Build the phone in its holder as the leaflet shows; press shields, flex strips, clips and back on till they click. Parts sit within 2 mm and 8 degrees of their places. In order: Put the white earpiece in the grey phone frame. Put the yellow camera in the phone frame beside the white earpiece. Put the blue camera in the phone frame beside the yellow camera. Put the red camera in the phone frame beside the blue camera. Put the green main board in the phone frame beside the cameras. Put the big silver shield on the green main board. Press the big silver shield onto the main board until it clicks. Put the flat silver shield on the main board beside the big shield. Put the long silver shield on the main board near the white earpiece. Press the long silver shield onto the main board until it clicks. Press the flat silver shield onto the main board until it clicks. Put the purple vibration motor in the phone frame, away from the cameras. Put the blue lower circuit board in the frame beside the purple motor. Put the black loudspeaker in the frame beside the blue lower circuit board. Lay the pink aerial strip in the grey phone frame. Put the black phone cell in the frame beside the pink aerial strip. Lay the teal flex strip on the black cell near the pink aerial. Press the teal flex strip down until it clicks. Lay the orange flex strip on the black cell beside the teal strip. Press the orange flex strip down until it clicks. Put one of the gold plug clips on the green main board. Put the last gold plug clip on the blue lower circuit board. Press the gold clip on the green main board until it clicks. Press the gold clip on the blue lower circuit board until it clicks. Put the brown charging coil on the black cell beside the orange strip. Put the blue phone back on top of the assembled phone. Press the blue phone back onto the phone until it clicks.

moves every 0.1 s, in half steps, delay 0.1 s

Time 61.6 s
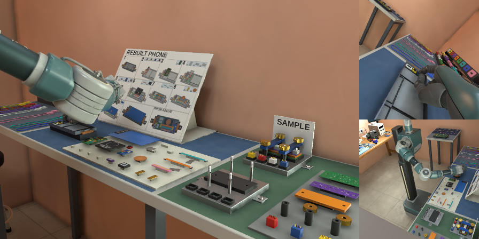C514 R414578532474594522431466564000t533578595i529611621m505540564r490537559l478537555e448529428

hold
hold
R497502497
R498502499
R499502502
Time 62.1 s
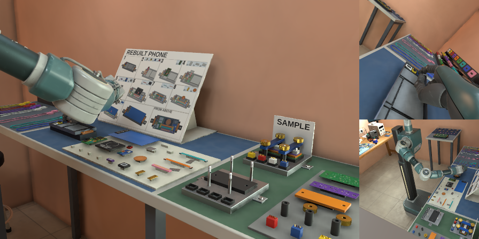C514 R414578533474594523431466564000t533578595i529610621m505540564r490537559l478537555e448529428

Ri500497501
R496502501
R496498499
R496492499e506488502
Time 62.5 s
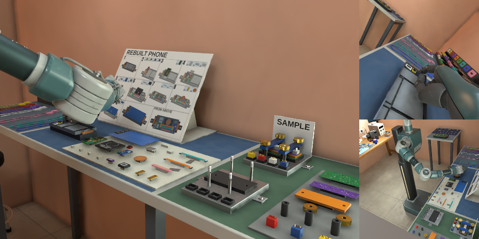C514 R414578533474594523431466564000t533578595i529610621m505540564r490537559l478537555e448529429

R498482499
R496474501i500498501
R488474507493500494500i500501500
R477478514488500486500i500502500
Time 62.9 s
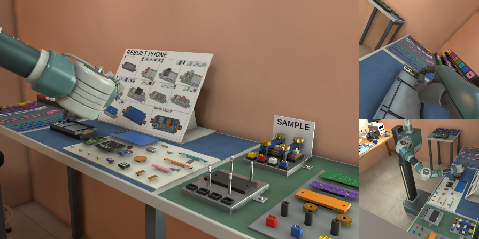C514 R414575533475594522431466564000t533578595i529608622m505540564r490537559l478537555e449527429

R464476523485500481500i500502499
R458472527483500480500
R458470529481500480500
R461474526481500480500
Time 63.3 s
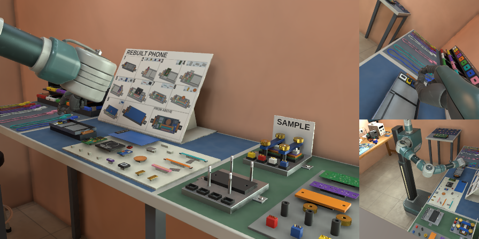C514 R408570537486598512428482567000t533578595i529609621m505540564r490537559l478537555e449518438

R469480520485500481500
R478486512488500486500e480464538
R488492505494500492500
hold
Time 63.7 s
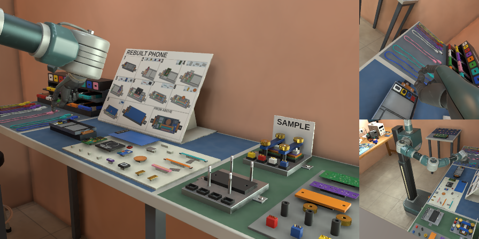C514 R403566541499600500427499568000t533578595i529610621m505540564r490537559l478537555e444509449

hold
R498498499
hold
Rt500499501
Rt499487514i497499501m500500501
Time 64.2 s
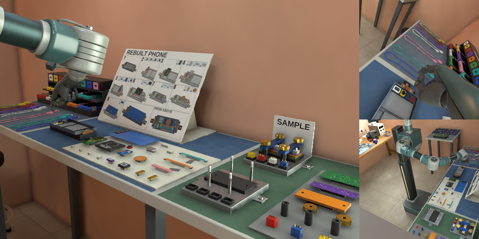C514 R402565541500600499427501568000t533578595i529610621m505540564r490537559l478537555e444508449

Rt494459529i491498502m501501504r500501501l500501501
Rt489431529i490497502m501502507r500501503l501501502
Rt486426515i491496502m501501506r500502506l501501503
Rt487447501i495497501m500502505l501500502
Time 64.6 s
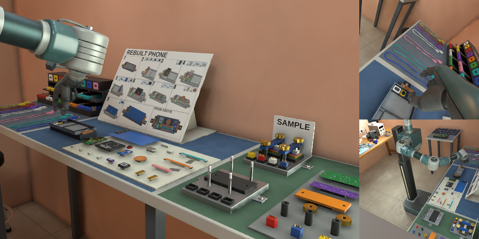C514 R402565541500600500427500568032t526527626i519608623m506541570r490538561l478538556e444508449

Rt492473496m500502504
Ri499499500l500500501
Rr500501501
Rl500501501
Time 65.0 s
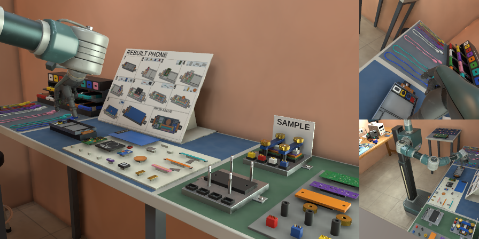C514 R402565541500600500427500568071t516489623i516605624m506543574r490539565l479538558e444508449

Rr500501501
R504498495t499509502i499489502l500501501
R515492486t499514501i499484500
R529490473500498500500t500515499i500484495
R541492462t500511496i500488489
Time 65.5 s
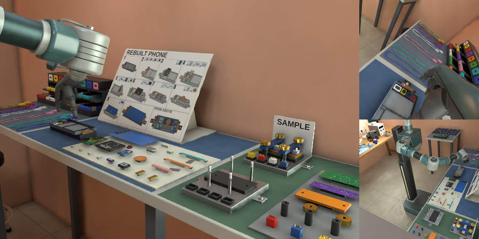C514 R404565540500600499427501568059t515496625i515595625m506544574r490540566l478539559e445508448

R549498454t500509490i501488484
R552500451498498499500t501511484i501489488
R552502451t501510486i501490493e533498453
R552504453500498500500t501511492i501491499e531498453
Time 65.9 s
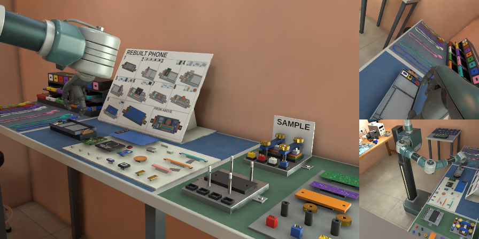C514 R414564531500600499426501567034t516511615i516577609m506544574r490541566l478539559e453508438

R552504453500498500500t501510497i502489500e528498454
R552504453t501511499i500495500
R552506453500498500500t501509500i501495500
R552506453500496500500
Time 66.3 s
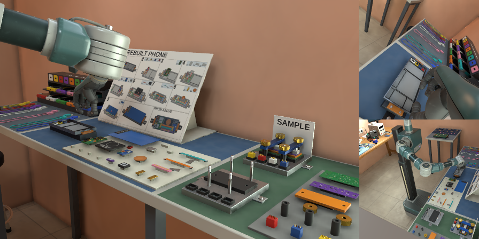C514 R426565521500600500425500566016t517524607i518566608m506544574r490541566l478539559e459508428

R552508453t500499500i500499500
R551508455498498499500t499497499i500496499m500500498r500500499l501500499
R551508455t500499500i500499500m499500500r499500500l501500500
R552508453500498500500t500500499i500499500m499500500e513498458
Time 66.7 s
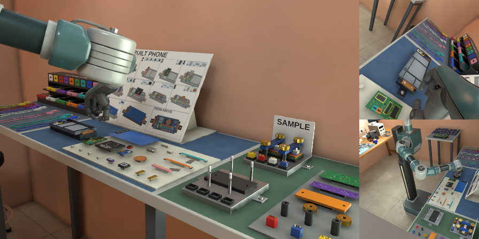C514 R437567510500600499424500565011t517528607i518564608m506543574r490541566l479539559e463509417

R552510453t500504499i500498499m500500499r500500499l500500499e513496458
R552512453500498500500t500503500i500501500m501500501r500500501l500500501
R552512453t500502500i500499500m501500500r501500500l500500499
R552512453498498499500i500501501m500500501r500500501l500500501
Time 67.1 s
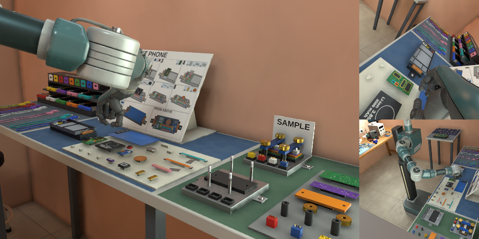C514 R449569500500600500423500564008t517530606i518562607m506543573r490540565l479539559e465509408

R551512455
R546514459500498500500i500501500
R538516465
R529518473
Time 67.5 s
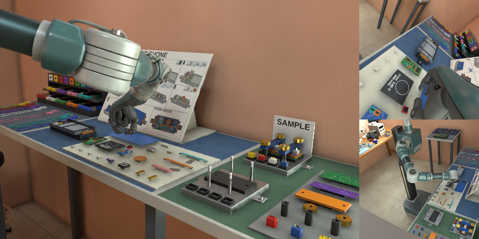C514 R460572491499600499422500563008t517530606i518563608m506543574r490540566l479539560e466510400

R517514484499498498500
R506508493
hold
R496500499500500500500
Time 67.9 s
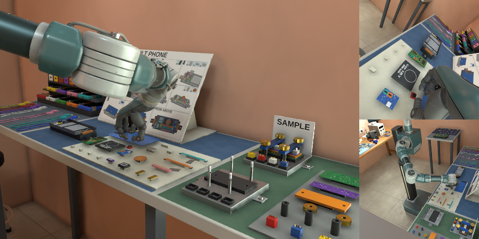C514 R465575487500600499421501562008t517530606i518563608m506543574r490540566l479539560e466511398

hold
R496502499
R494510500e499500502
R492518500e499502504
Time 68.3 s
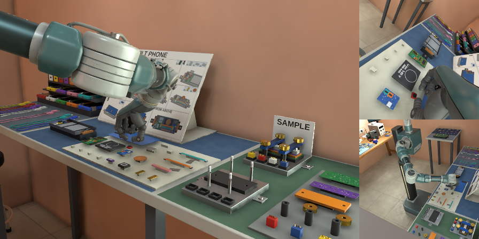C514 R464575486500600499421501562008t517530606i518563608m506543574r490540566l479539560e466511398

R494518500
R494516500
R496510501
R498506499
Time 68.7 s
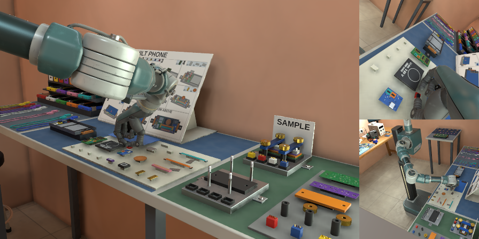C514 R463579486500600499421501562008t517530606i518563608m506543574r490540566l479539560e466512398

hold
hold
hold
Rt500504500i500496500
Ri500495500
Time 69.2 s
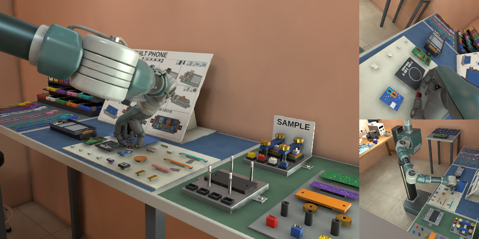C514 R464580486500600499421501562008t517531606i518563608m506543574r490540566l479539560e465512399

Rt500504500i500495500
Ri500495500
Rt500502500i500495500
Rt500498500i500499499
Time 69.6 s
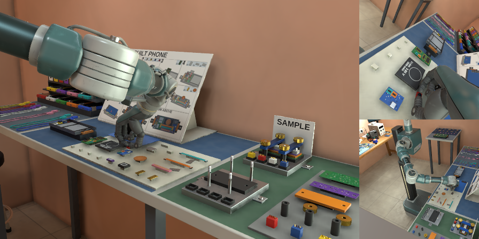C514 R464580486500600499421501562002t517534606i518558609m506543574r490540566l479539560e465512399

Rt501502498i501497497m500500498r500500498l500500498
Rm500500497r500500497l501500497
R498498499t501504498i501496499m500500497
R496492499m500500497r500500497l501501497
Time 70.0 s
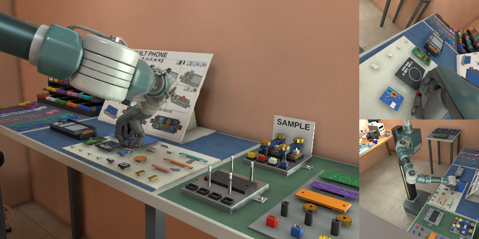C514 R464580486500600499421501562002t518534606i519558607m506543572r490540564l479539558e465512399

R496486501m500500497r500500497
R498480501m500500497l500500498
R498476499m500500497r500500497l500500498
R498474499
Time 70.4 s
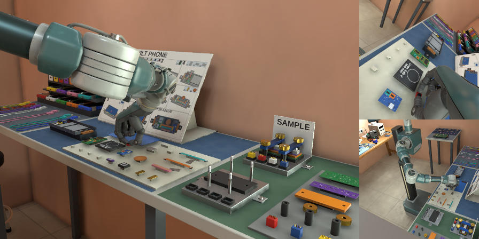C514 R464577486500600499421501562002t518534606i519557609m506543568r490540561l479540555e466511398

R498478499i500496497m500500497r500501498l500501498
hold
hold
R496500499m500501499r499501499
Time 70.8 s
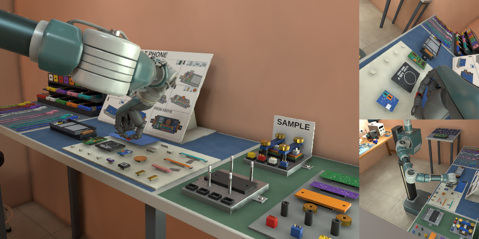C514 R464574486500600499421501562002t518534606i518557608m506543565r490541559l479541553e466510398

hold
R489492507502500501500
R469478526503500503500
R441468551505502506500
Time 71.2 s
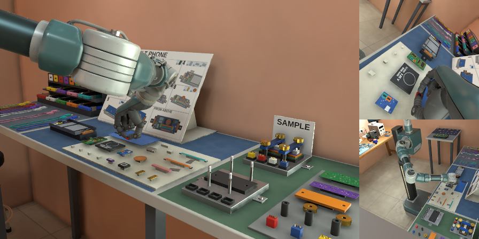C514 R462573487499600500422500562002t518534606i518558608m506544564r490542558l478541553e466510398

R418470573506502508500e493502552
R403478586505502510500e487506565
R398486591507502511500e480514573
R398492591507502511500e473518576
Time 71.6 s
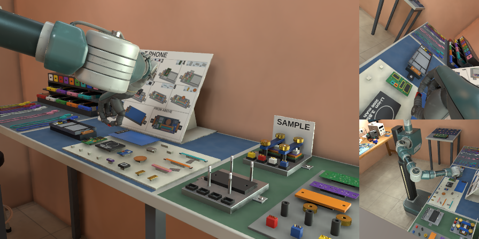C514 R445567504493600503423492563002t518534606i518558608m506544564r490542558l478541553e465510408

R400494591507502511500e468518580
R400498591508502509500e461520582
R398500591508502509500e454520582
R401504587507502511500e447520578
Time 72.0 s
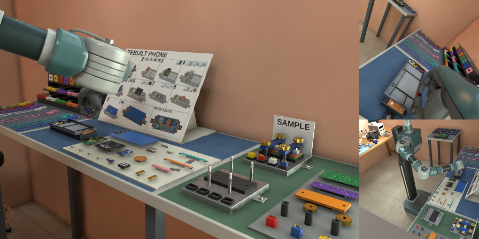C514 R424567524486599509424484563002t518534606i518558608m506544564r490542558l478541553e458514425

R409510579508502509500e443524573
R424518567507500506500e444522561
R443526550507500506500e451522546
R464528531
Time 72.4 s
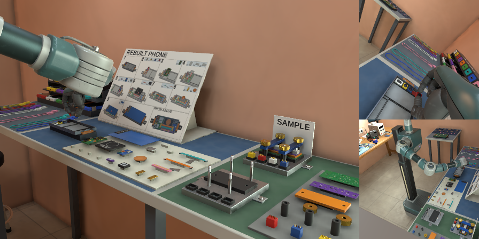C514 R406570541480597513426476563002t518534606i518558608m506544564r490542558l478541553e447518440

R483518514
hold
R499498498
hold
